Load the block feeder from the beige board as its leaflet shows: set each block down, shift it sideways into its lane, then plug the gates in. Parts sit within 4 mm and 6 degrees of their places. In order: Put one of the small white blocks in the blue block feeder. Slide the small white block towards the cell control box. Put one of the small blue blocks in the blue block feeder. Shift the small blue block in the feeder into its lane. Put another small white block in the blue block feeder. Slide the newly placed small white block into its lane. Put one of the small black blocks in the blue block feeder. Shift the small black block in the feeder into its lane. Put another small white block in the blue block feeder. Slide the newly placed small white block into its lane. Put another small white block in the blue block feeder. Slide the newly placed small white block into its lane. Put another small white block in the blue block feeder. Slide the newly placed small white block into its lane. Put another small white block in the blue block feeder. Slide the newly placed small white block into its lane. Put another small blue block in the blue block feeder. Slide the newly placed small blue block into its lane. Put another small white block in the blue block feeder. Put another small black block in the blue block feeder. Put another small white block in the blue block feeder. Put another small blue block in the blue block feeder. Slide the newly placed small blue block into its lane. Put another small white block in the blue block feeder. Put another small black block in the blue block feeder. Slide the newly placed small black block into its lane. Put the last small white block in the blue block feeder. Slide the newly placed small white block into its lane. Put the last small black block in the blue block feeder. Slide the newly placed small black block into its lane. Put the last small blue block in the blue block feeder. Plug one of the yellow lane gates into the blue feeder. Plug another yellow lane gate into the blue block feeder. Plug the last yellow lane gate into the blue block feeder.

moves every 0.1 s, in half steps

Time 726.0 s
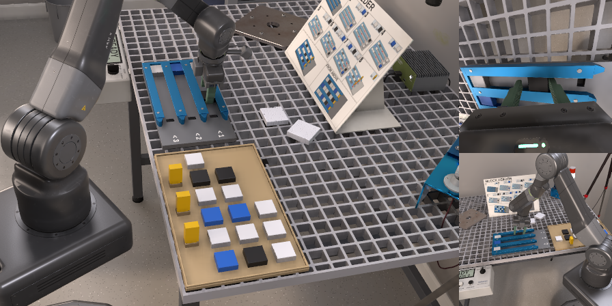C539 R498721580494597524523525406052e457593526

R472498602
R475498599
R479498579
R487498550503500500500
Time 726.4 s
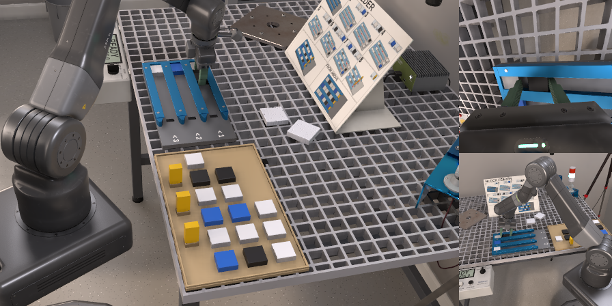C539 R492721602494597524523525406052e453600536

R493498523
R497498506
hold
hold
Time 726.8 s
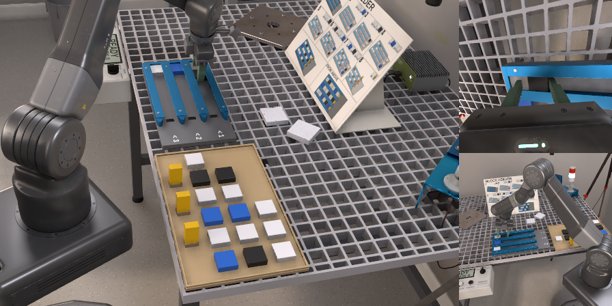C539 R491721607494597525523525406052e453601538

R501486493499500499500
R503472481496500499500
R505470453493500499500
R508474423491500498500
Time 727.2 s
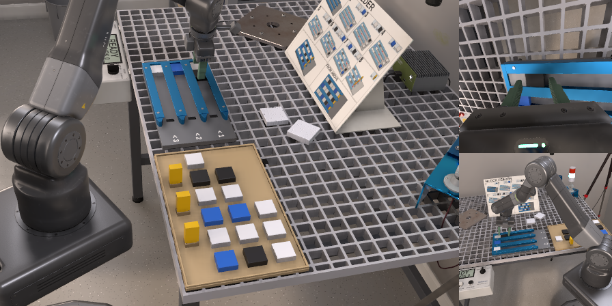C539 R492717602495597522523522405052e452598534

R507484401491500498500
R508494391493500499500
R508502388493500499500
R506502386493500499500
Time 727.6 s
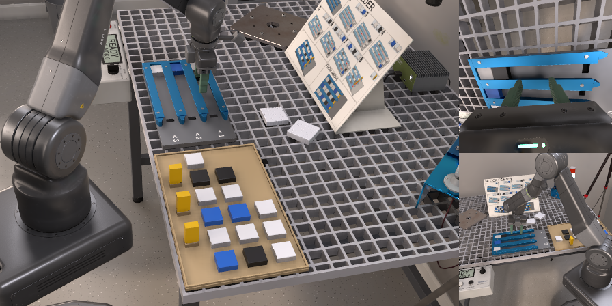C539 R493715583496598517523518404052e452590524

R506502386494500497500
R506502386494500497500
R506502386493500499500
R505502388493500499500
